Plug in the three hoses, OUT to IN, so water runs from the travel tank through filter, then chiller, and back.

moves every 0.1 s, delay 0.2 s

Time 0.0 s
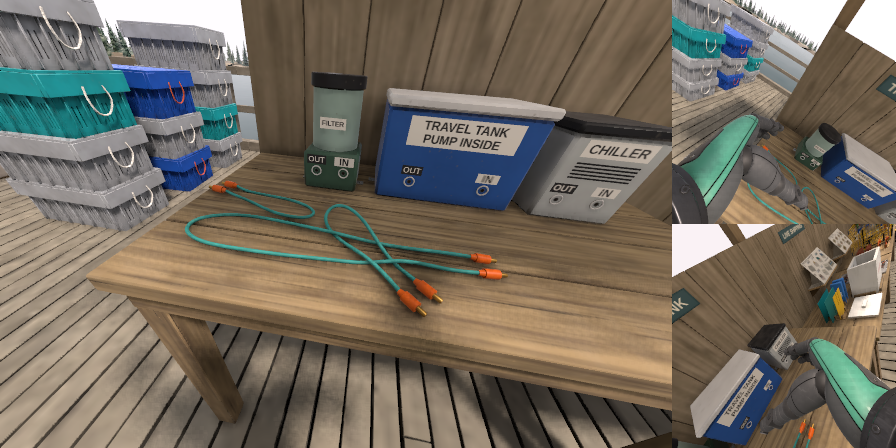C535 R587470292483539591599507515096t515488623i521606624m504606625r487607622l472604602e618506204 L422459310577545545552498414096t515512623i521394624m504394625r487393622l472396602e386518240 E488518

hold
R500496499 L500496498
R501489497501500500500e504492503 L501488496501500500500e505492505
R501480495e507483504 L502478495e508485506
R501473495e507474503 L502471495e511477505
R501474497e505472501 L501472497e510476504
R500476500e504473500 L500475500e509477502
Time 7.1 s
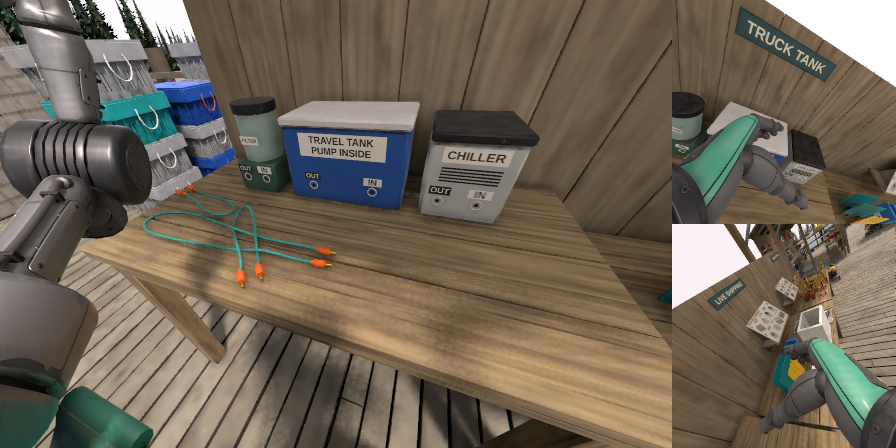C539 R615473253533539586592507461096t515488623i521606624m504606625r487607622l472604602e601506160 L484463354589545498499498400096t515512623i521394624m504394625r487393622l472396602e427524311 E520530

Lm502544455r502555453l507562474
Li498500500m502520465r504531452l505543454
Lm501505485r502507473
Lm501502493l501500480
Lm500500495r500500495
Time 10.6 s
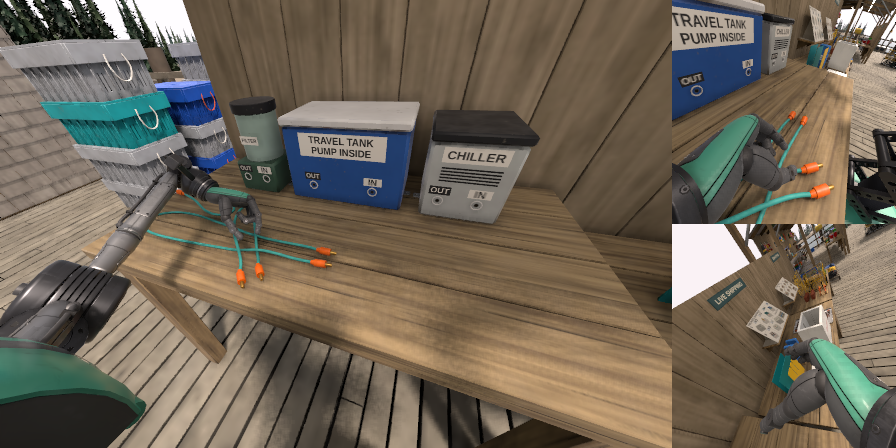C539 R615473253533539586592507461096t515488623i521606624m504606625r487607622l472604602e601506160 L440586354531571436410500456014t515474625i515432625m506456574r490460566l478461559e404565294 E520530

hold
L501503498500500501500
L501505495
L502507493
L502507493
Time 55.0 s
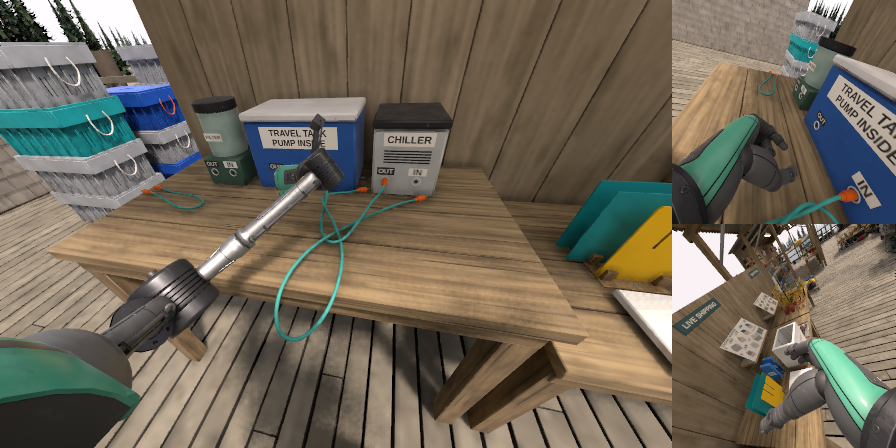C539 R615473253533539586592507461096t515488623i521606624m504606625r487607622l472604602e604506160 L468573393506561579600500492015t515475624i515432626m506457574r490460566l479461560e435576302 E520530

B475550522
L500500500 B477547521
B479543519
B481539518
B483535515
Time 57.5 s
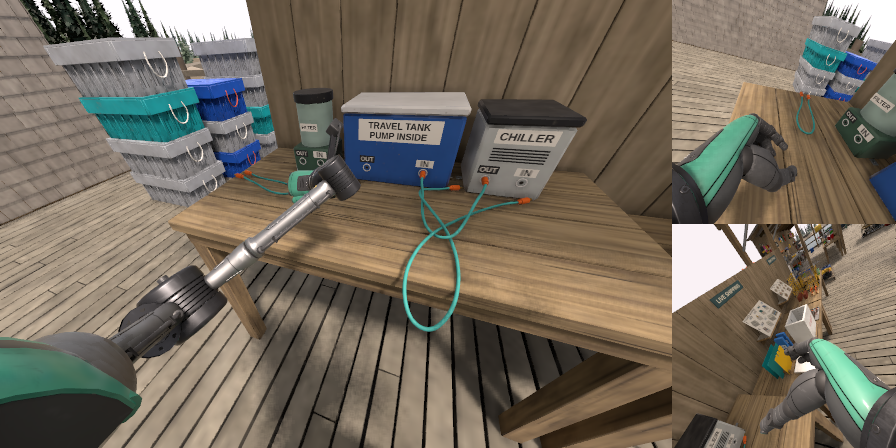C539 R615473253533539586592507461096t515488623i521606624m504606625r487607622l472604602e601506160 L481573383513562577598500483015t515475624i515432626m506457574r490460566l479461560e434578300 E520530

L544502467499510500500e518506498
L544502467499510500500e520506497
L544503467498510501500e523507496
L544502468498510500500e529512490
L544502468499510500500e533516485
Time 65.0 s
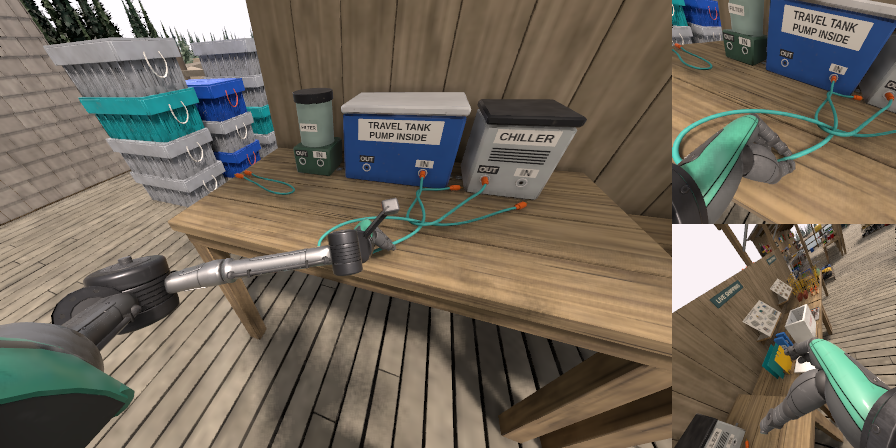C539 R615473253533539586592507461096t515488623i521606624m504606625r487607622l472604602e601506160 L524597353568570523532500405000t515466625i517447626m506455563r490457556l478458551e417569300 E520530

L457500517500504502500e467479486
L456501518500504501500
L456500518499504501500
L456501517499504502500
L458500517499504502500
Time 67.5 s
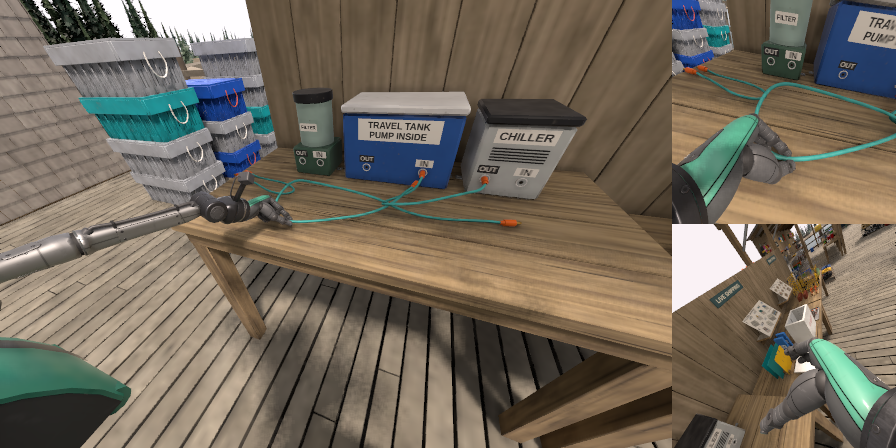C539 R615473253533539586592507461096t515488623i521606624m504606625r487607622l472604602e601506160 L456597382567574509513500401000t515466625i517446626m506455563r490457556l478458551e385545282 E520530

L459503516500502500500
L461503516
L463502516500501500500e505503506
L464502515500501500500
L464501515500501499500
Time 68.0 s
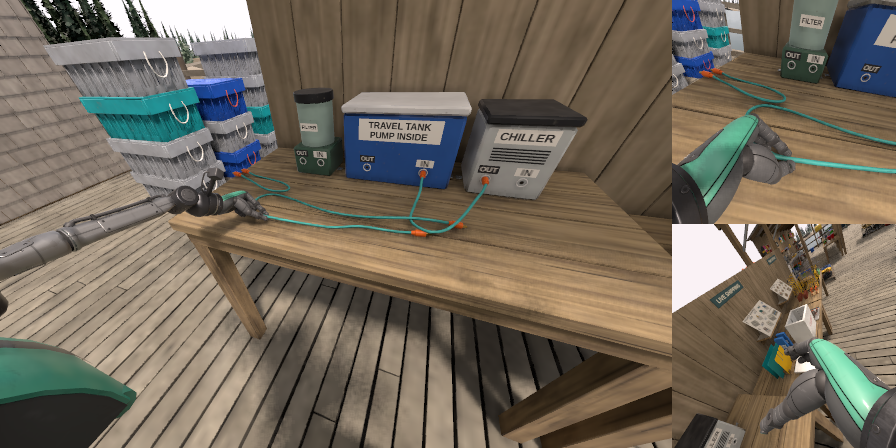C539 R615473253533539586592507461096t515488623i521606624m504606625r487607622l472604602e601506160 L436598390567574507510500401000t515466625i517446626m506455563r490457556l478458551e386546282 E520530

L464503514500501500500
L466501514500501500500
L469501513500501500500
L477500510500501500500
L484500507
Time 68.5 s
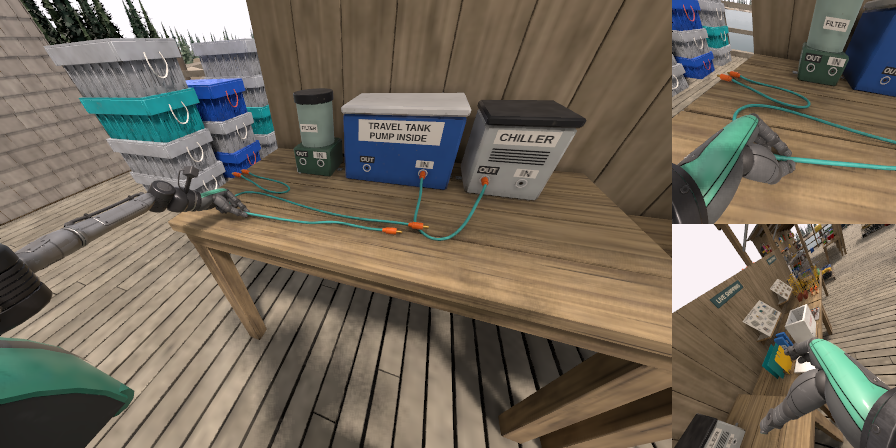C539 R615474253533539586592507461096t515488623i521606624m504606625r487607622l472604602e601506160 L418599397568573505508500400000t515466625i517446626m506455563r490457556l478458551e391550287 E520530

L492500503
hold
hold
L500500500500500500500
hold
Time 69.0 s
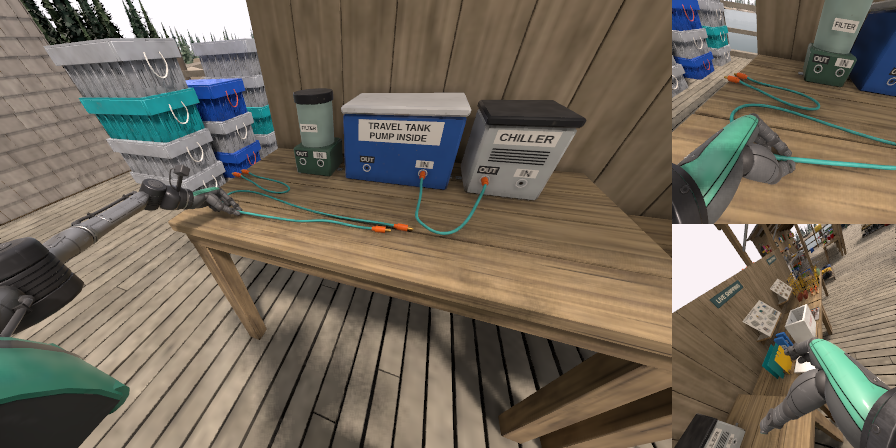C539 R615474253533539586592507461096t515488623i521606624m504606625r487607622l472604602e601506160 L412599400568573505507500400000t515466625i517446626m506455563r490457556l478458551e395553292 E520530

hold
hold
hold
hold
hold
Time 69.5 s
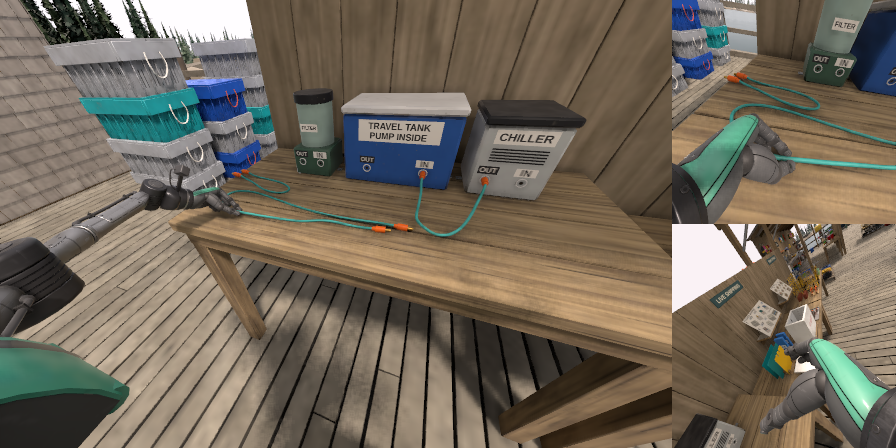C539 R615474253533539586592507461096t515488623i521606624m504606625r487607622l472604602e601506160 L412600400568573505507500400000t515466625i517446626m506455563r490457556l478458551e396553292 E520530

hold
L495501499500501500500
L490503498
L485505498500502500500
L483507498500503500500
L486506498
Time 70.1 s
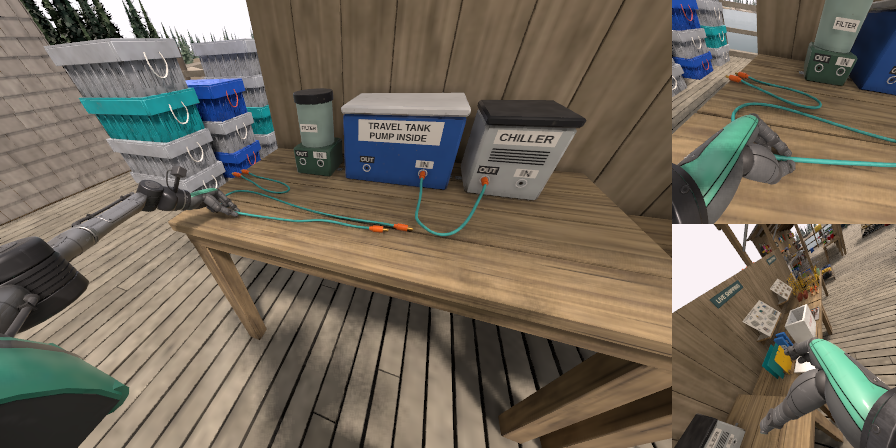C539 R615474253533539586592507461096t515488623i521606624m504606625r487607622l472604602e601506160 L410600399568573504506500400000t515466625i517446626m506455563r490457556l478458551e396553293 E520530

L493505498
L497503499t502476491i504524489
Lt502473490i504527488
Lt503472489i505528487
hold
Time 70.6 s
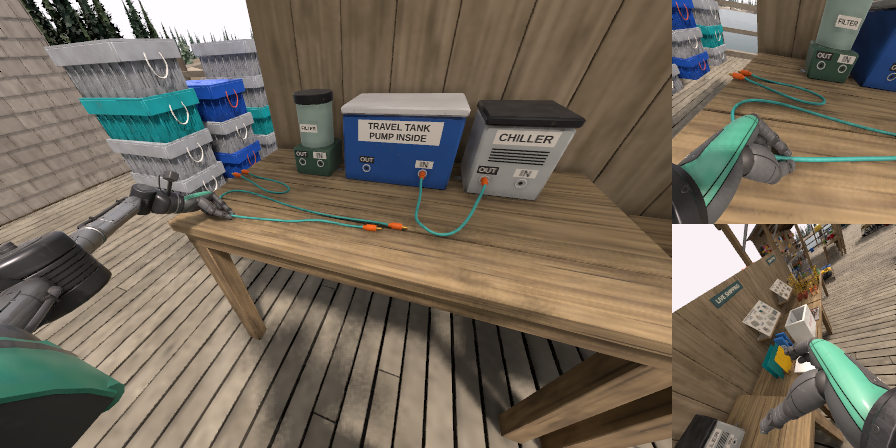C538 R615474253533539586592507461096t515488623i521606624m504606625r487607622l472604602e601506161 L405602399568573502503500400000t515466625i517446626m506455563r490457556l478458551e401554297 E520530

hold
Lt502475490i504524489m500500501r500501501l500500501
Lt501488496i502509496m500501505r500502503l500500503
Lt500503499i499492499m500501509r500501505l500501505
Lt500509499i498487499m500499508r500502506l501502504
Lt500511500i498486499m500500506l500501503
Lt498511500i498487499m500500502r500500503
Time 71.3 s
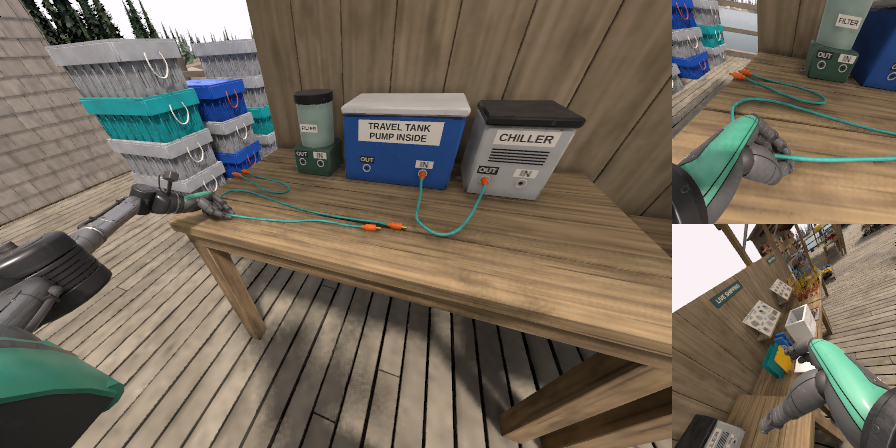C538 R615474253533539586592507461096t515488623i521606624m504606625r487607622l472604602e601506161 L405603398568573502503500400001t516465624i517442626m506456569r490458560l478459554e401554297 E520530

Lt498508500i498490499m500500501r500500502l500500502
Li498493500m500500501r500500502
Lt499500500i500496500r500501503l501501503
L500501500t500488498i501508499m500501499r500501500l501501501
L500499500t501478495i503517497m500500497r500500497l501500498
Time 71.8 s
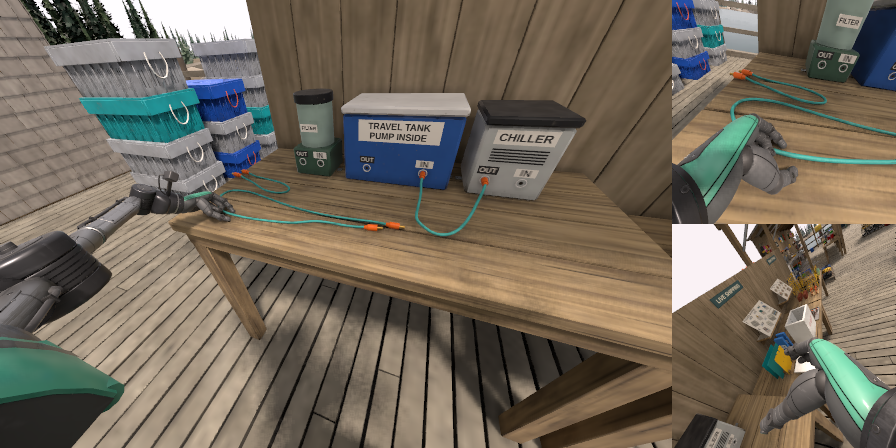C538 R615474253533539586592507461096t515488623i521606624m504606625r487607622l472604602e601506161 L405603398568573502504500400019t516476624i515429624m507456573r490459564l478460557e401554297 E520530

L500494500t501477493i503521495r500500497
L503486499t501485495m500500497r500500497
L507478496500501500500t500491498i501508498m500500497r500500497l501499498
L514471491t499499501i499500501m500500497l500500498
L521466487500502499500t499506502i499494502m500500497r500500497l500500498
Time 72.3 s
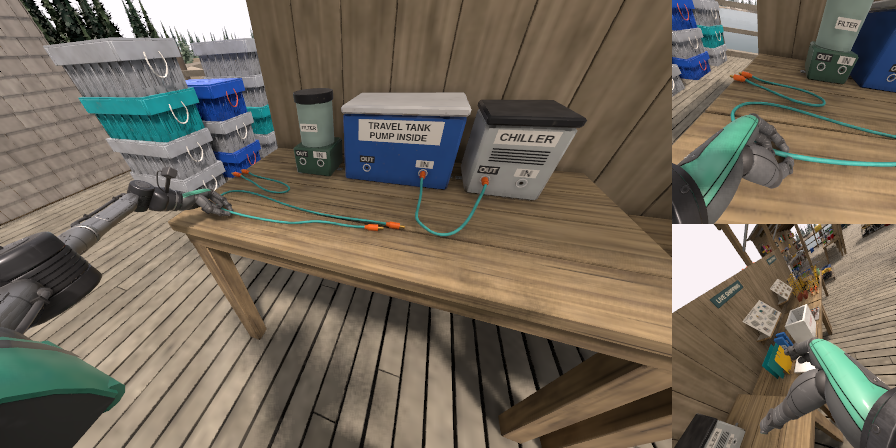C539 R615474253533539586592507461096t515488623i521606624m504606625r487607622l472604602e601506160 L406599398568573502504500400000t517462621i517440623m507456570r490460562l479460556e399553295 E520530

L529466482500503499500t499506502i499495502m500500497r500499498l500500498
L536469478500503499500t499504501i499497501m499500500r500499500l500499500
L542477475500504499500t499509501i499497501m500500504r500500504l500501503
L546485472500505499500t500508501
L549492471500505499500m500500503l500501502
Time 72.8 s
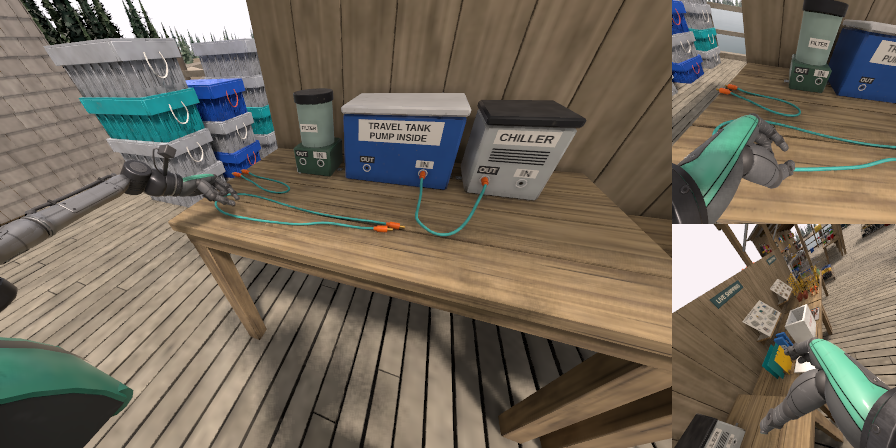C539 R615474253533539586592507461096t515488623i521606624m504606625r487607622l472604602e601506160 L419583390568573500500500400006t515467623i515435625m506456567r490459559l479459554e387546283 E520530

L550496471499505499500m500500502r500500502l500500502
L551499470499505499500m500500502r500500502
L551499470500505499500m500500502
L550499470500505500500m500500502r500500502l500500502
L550500471500505500500m500500502
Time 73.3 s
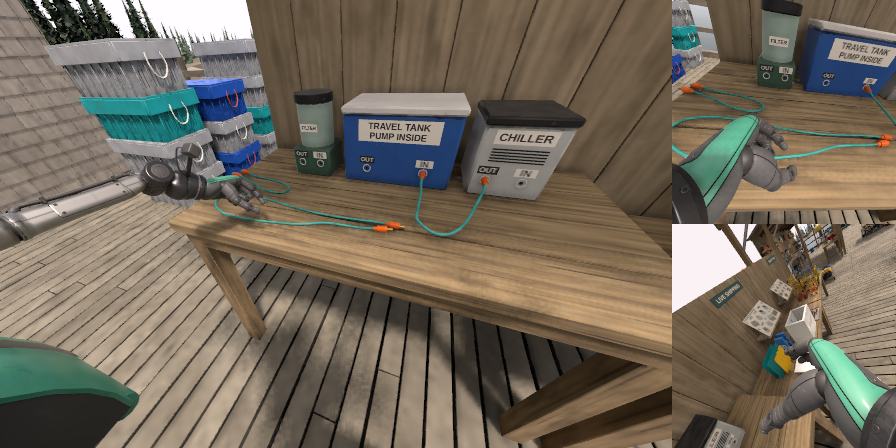C539 R615474253534539586592507461096t515488623i521606624m504606625r487607622l472604602e601506160 L442580377568573495492500400015t515474624i515432626m507457571r490460564l478461558e381539275 E520530

L550500471500505499500
L551499470500505499500l501500500
L550499470500504499500
L550499471500504500500
L551499471499505500500e508509515
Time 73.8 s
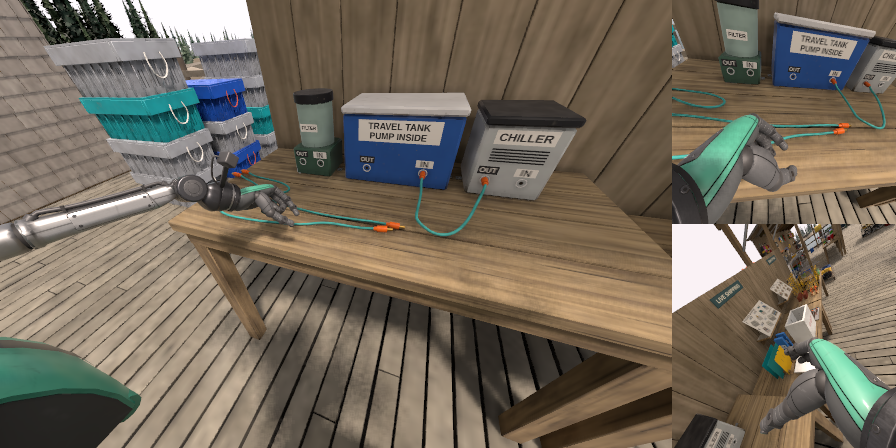C539 R615474253534539586592507461096t515488623i521606624m504606625r487607622l472604602e601506160 L470580360568573489483500401015t515474624i515432626m507457574r490460566l479461559e381538274 E520530

L551498471499505499500e511511517
L550499471500505499500e512512518
L550501470500504500500
L550498470500504500500
L550497470500504500500
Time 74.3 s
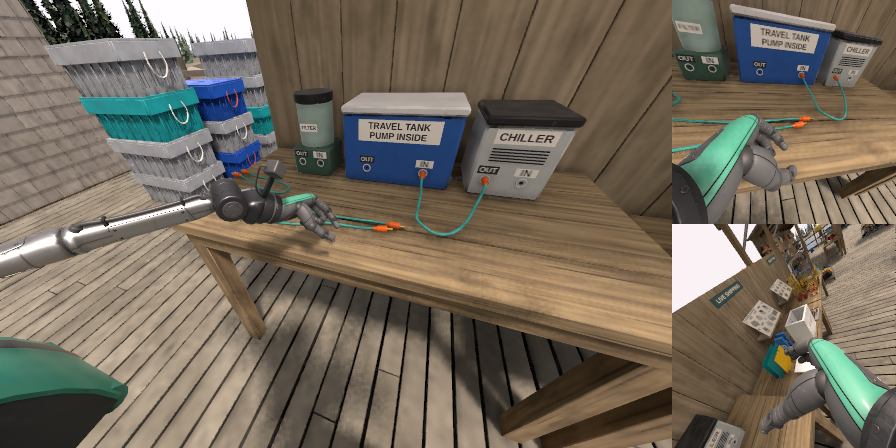C539 R615473253533539586592507461096t515488623i521606624m504606625r487607622l472604602e601506160 L495580345567572483475500403015t515474624i515432626m507457574r491460566l479461559e385543281 E520530

L547496472500505499500
L541495476500504499500
L532495481500503500500
L522497487500502500500
L513498492
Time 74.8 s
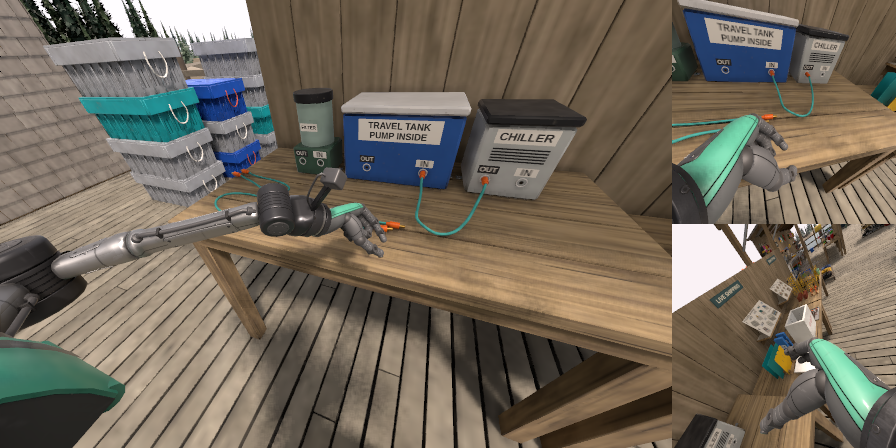C539 R615473253533539586592507461096t515488623i521606624m504606625r487607622l472604602e601506160 L519578331566571478469500405015t515474624i515432626m507457574r491460566l479461559e396553293 E520530

hold
hold
hold
hold
hold
B504501500
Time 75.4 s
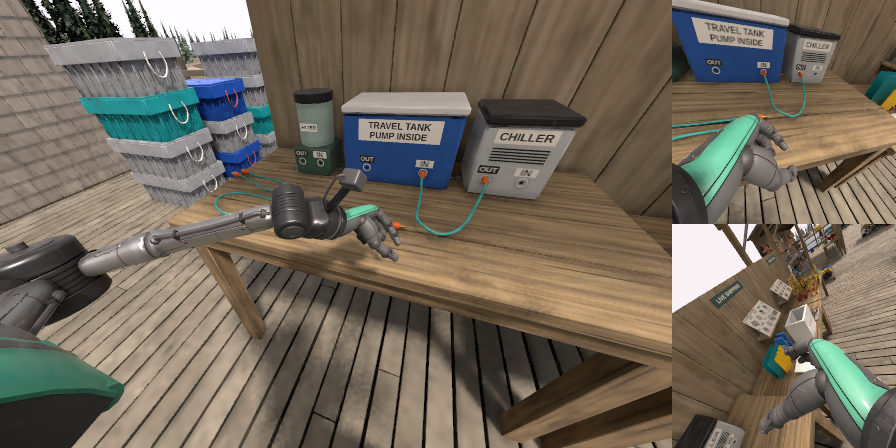C539 R615473253533539586592507461096t515488623i521606624m504606625r487607622l472604602e601506160 L523578328566571477468500405015t515474624i515432626m507457574r491460566l479461559e401555296 E520530

B510503500
B518506500
B525509500
B532512500
B537513500
B541514500
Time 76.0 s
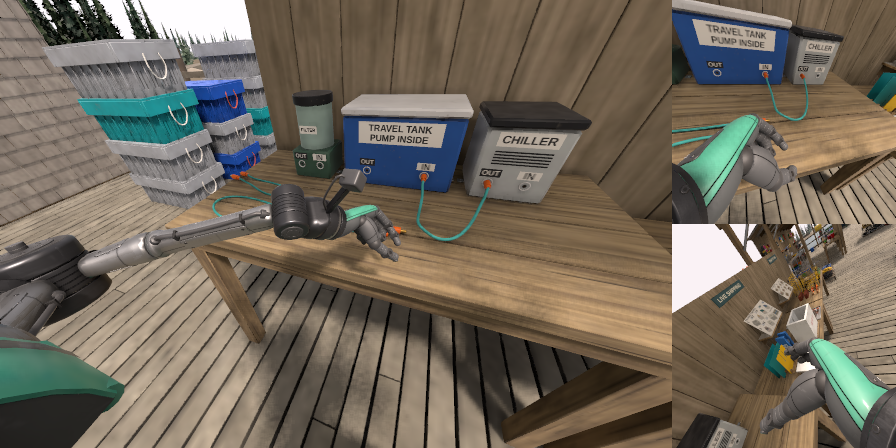C538 R615473252533539586592507461096t515488623i521606624m504606625r487607622l472604602e601506161 L523578329566571477468500405015t515474624i515432626m507457574r491460566l479461559e401555297 E520530

B543514500
B544515500
B544515500
B542515500
B539513500
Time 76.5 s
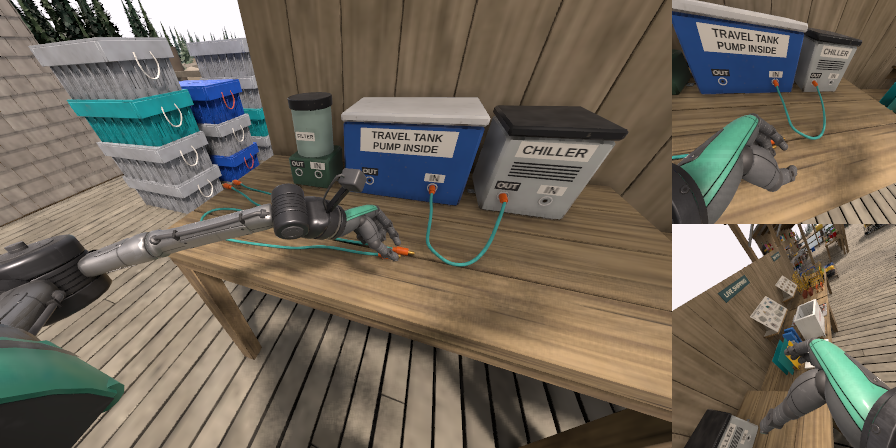C539 R615473253533539586592507461096t515488623i521606624m504606625r487607622l472604602e601506160 L523578328566571477468500405015t515474624i515432626m507457574r491460566l479461559e401555296 E520530

B534512500
B528510500
B521508500
B514504500
hold
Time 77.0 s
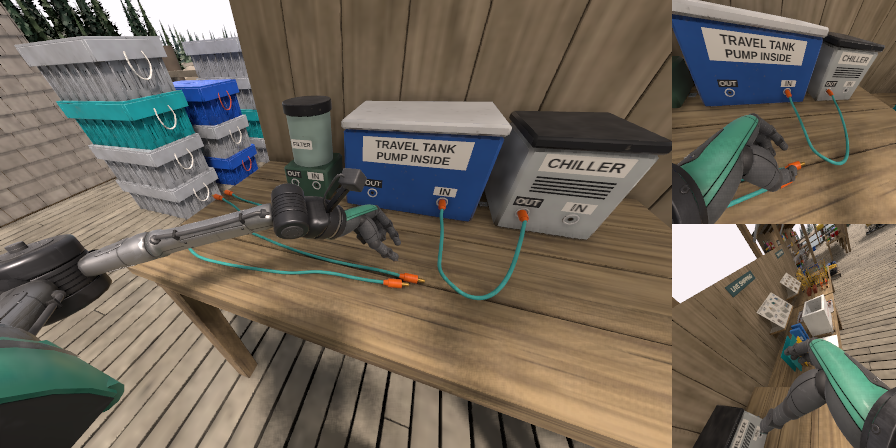C539 R615473253533539586592507461096t515488623i521606624m504606625r487607622l472604602e601506160 L523578328566571477468500405015t515474624i515432626m507457574r491460566l479461559e401555295 E520530

hold
hold
hold
hold
hold
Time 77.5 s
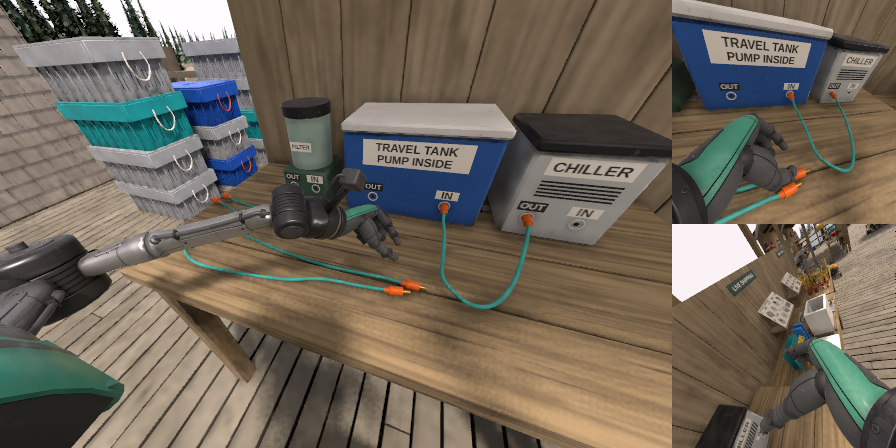C539 R615473253533539586592507461096t515488623i521606624m504606625r487607622l472604602e601506161 L523578329566571477467500405015t515474624i515432626m507457574r491460566l479461559e401555296 E520530

hold
hold
hold
hold
hold
